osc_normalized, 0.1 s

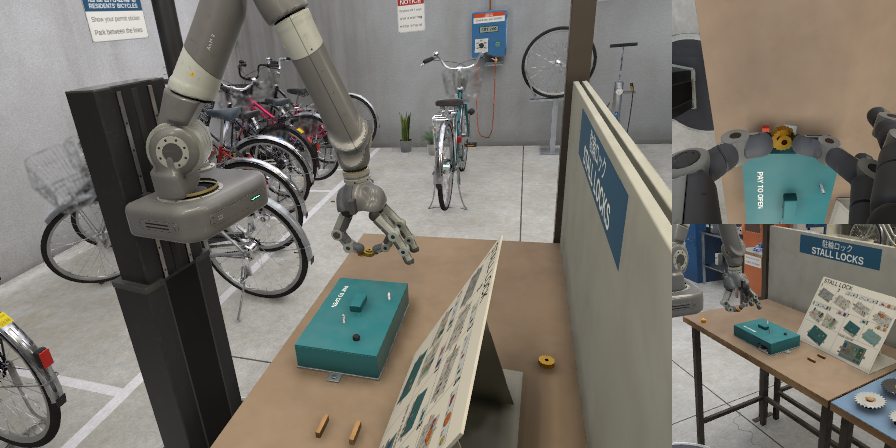R 417 166 98, 8 1 -100, 99 14 8, 19, tips 0 -23 157, 30 100 174, 0 19 160, -30 100 174. Base. Camera 874 -759 599, -47 80 -38, 88 47 -10

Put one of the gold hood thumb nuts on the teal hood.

[0.031, -0.082, 0.011, 0.000, -0.015, 0.000, 0.95, 0.000, 0.000, 0.000, 0.000, 0.000, 0.000, 0.000, 0.000, 0.000, 0.000, 0.000, 0.000, 0.000, 0.000, 0.000]
